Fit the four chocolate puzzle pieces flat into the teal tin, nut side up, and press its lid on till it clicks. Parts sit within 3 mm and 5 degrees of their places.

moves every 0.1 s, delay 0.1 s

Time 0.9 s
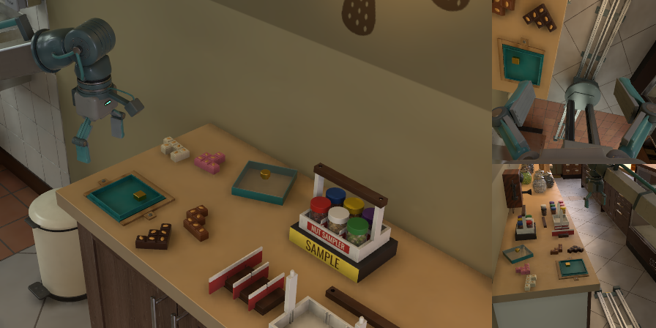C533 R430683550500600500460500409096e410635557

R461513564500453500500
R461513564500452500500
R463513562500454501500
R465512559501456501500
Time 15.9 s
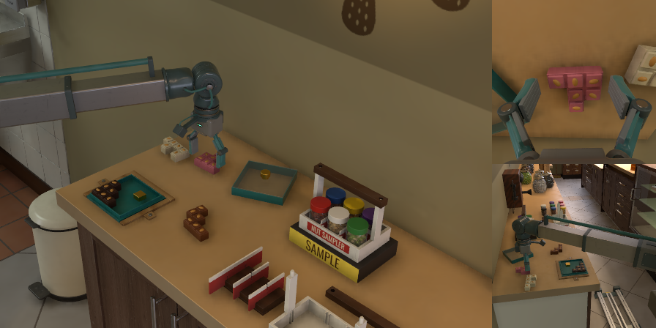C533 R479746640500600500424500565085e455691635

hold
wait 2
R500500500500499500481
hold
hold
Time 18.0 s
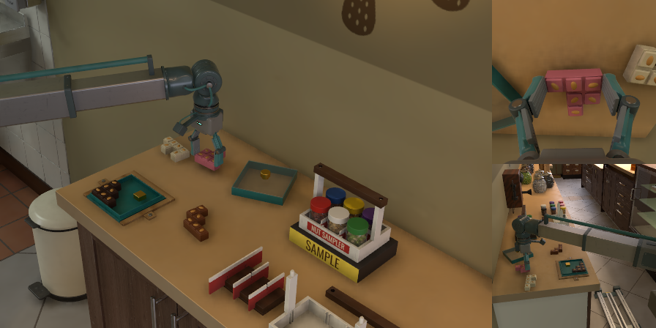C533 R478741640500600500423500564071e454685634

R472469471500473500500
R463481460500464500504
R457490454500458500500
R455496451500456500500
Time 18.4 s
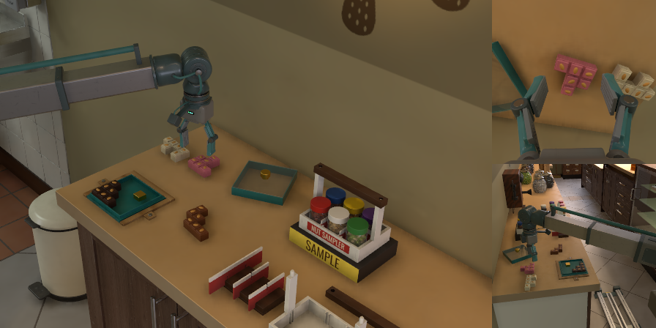C533 R472732632500600500410500544065e447678628

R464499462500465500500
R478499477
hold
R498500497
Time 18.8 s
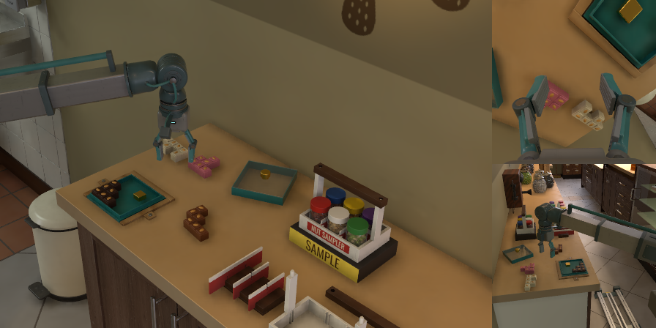C533 R460731619500600500400500506065e435678616

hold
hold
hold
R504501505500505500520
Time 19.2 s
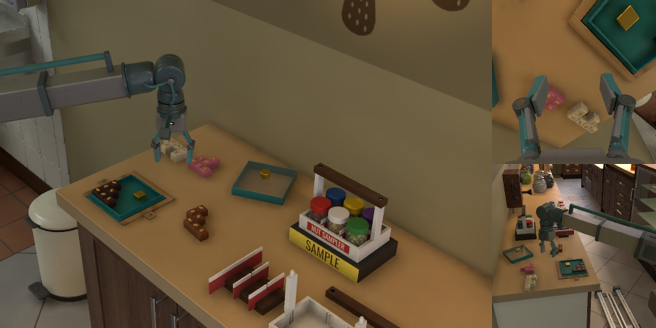C533 R459731618500600500400500504065e435678615

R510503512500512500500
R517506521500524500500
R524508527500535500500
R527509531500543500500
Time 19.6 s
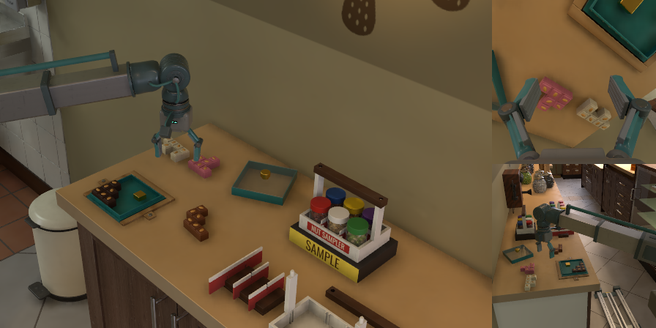C533 R463732622500600500402500519085e437678618

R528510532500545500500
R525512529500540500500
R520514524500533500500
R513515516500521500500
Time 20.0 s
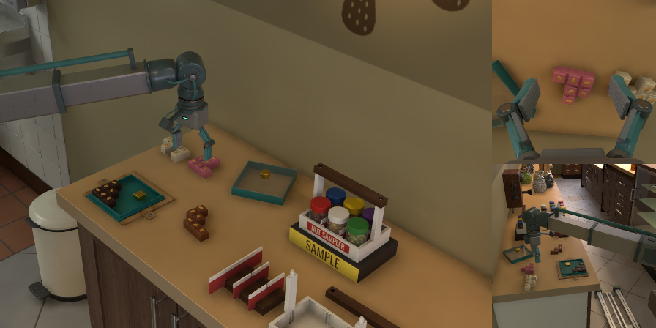C533 R471736632500600500421500561085e446681627

R507515508
R502512503
hold
R500503500500501500500
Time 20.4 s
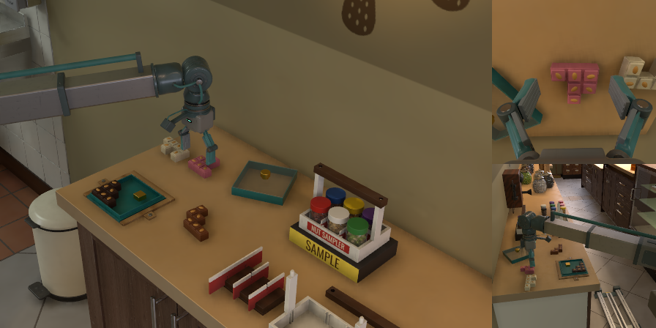C533 R473740635500600500430500571085e449685630

hold
R500500500
hold
R500501500
R500508501500502500500
R501516501500505500500
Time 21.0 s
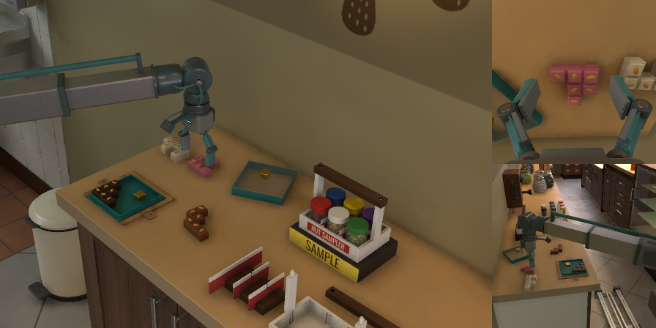C533 R473741635500600500431500572085e449686630

R501520501
R501520500
R500514500
R500508500
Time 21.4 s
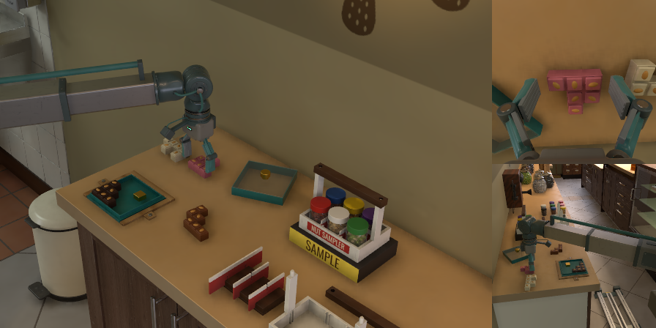C533 R473747635500600500434500575086e449691630

hold
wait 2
R500500500500500500480
hold
hold
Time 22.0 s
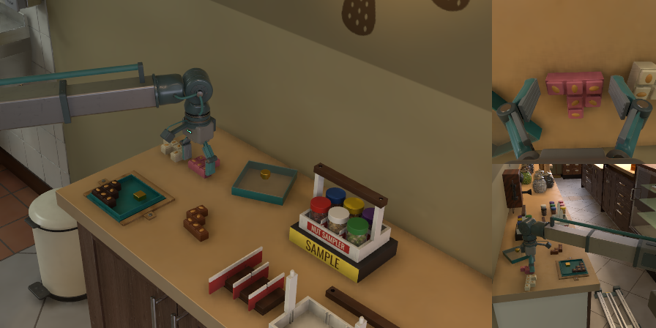C533 R473748635500600500434500575086e449692630

hold
hold
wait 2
R500500500500500500494
hold
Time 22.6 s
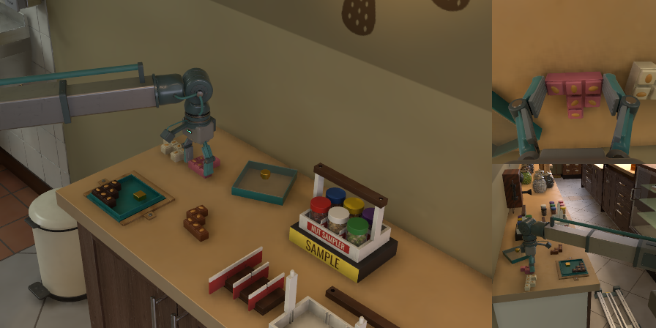C533 R473748635500600500434500575070e449692630

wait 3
R500491500
R500481499
R497468497500497500500
R493461492500492500500
R484463482500480500500
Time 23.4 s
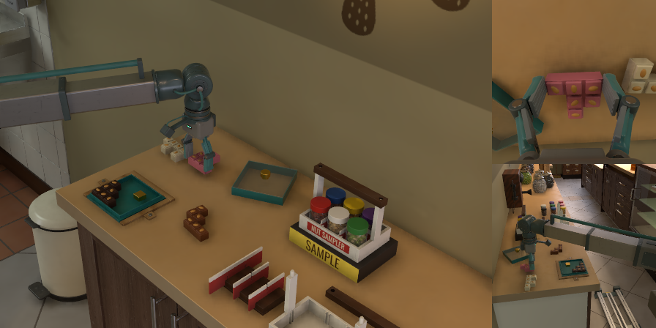C533 R473741635500600500433500574070e448685630

R476470472500469500500
R468481463500460500500
R464489459500456500500
R462496457500454500500
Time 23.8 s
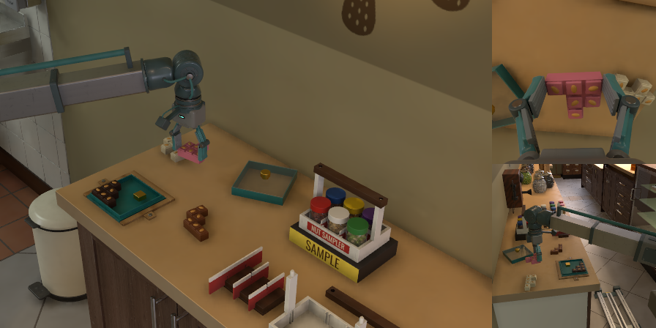C533 R467733628500600500415500553070e443679623

R462498456500454500500
R462499456500453500500
R461499456500453500500
R461500456500453500500
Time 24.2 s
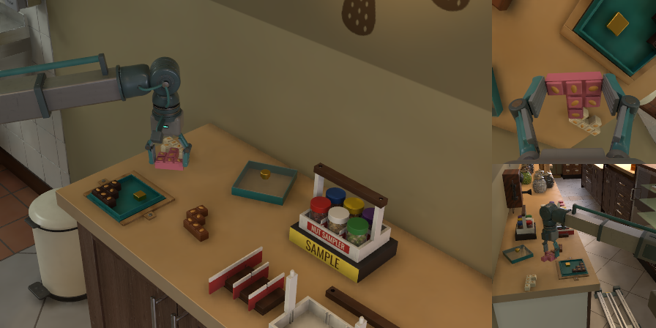C533 R455732614500600500400500505070e431678611

R461500456500453500500
R463502459500456500500
R467505462499459500500
R473512469499468501500
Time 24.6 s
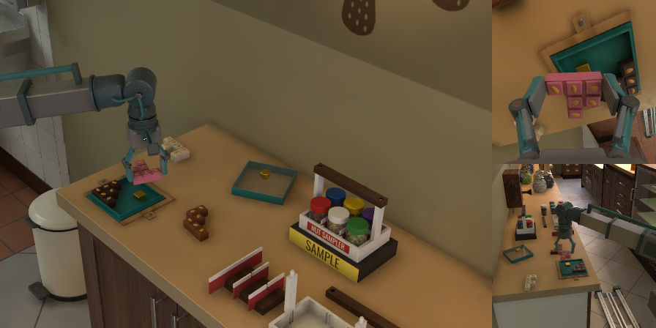C533 R443732599501600501410501456070e418679598

R480518477499478501500
R488520486500488501500
R494518494500494500500
R498512498
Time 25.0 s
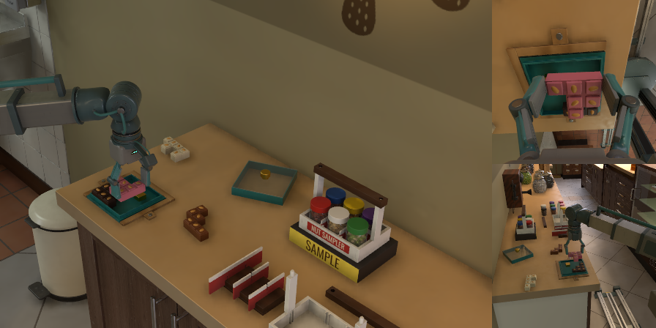C533 R436736591500600500427500432070e412683591

hold
hold
hold
hold
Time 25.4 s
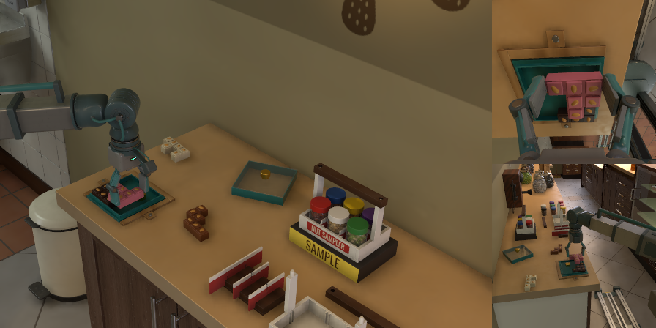C533 R436740590500600500428500430070e411685591

R500500500
R500501500500501500500
R500503500
R500504500
R500505500
R500506500
